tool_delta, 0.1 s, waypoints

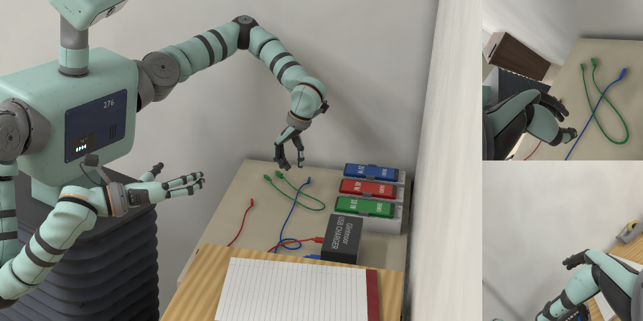R -107 623 1256, 58 -10 81, 80 -5 -59, 81, tips 13 -10 103, 18 89 104, 3 90 105. L 153 832 1731, 27 93 -23, 85 -35 -40, 22, tips 13 -22 105, 18 -57 105, 4 -56 105. Base. Camera 955, 1 43 90, 100 -2 0

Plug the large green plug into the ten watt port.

R500500500500500500500 L531482495509510478499t500500499i500500500m500500500 B500500500
